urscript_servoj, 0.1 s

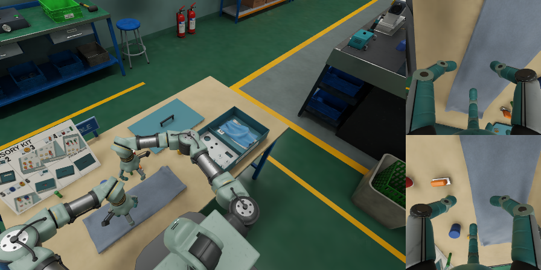R joints 87 17 -87 76 -129 113 64, 566 -74 111, -3 -1 -100, -74 68 2, 72, tips 0 -44 147, 38 22 146, -38 22 147. L joints 102 21 -110 111 -106 84 112, 420 55 99, -5 -1 -100, 64 76 -4, 71, tips 0 44 147, 38 -22 146, -38 -22 147. Torso joints 339. Base. Camera -11 76 1062, 43 -47 -77, -69 -72 5
servoj([1.5203, 0.2932, -1.5238, 1.3194, -2.2543, 1.9743, 1.1206]) # right
rq_move(127) # right
set_thumb([0.000, -0.044, 0.147]) # right
set_index([0.038, 0.022, 0.146]) # right
set_middle([-0.038, 0.022, 0.147]) # right
servoj([1.7777, 0.3592, -1.9270, 1.9382, -1.8557, 1.4649, 1.9586]) # left
rq_move(127) # left
set_thumb([0.000, 0.044, 0.147]) # left
set_index([0.038, -0.022, 0.146]) # left
set_middle([-0.038, -0.022, 0.147]) # left
set_torso([0.339])
set_base([0.000, 0.000, 0.0000])

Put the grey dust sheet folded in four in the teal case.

servoj([1.5142, 0.2611, -1.5476, 1.3151, -2.2455, 1.9262, 0.9820]) # right
rq_move(126) # right
set_index([0.039, 0.022, 0.146]) # right
servoj([1.7572, 0.3171, -1.9173, 1.9498, -1.8849, 1.4609, 2.0589]) # left
rq_move(126) # left
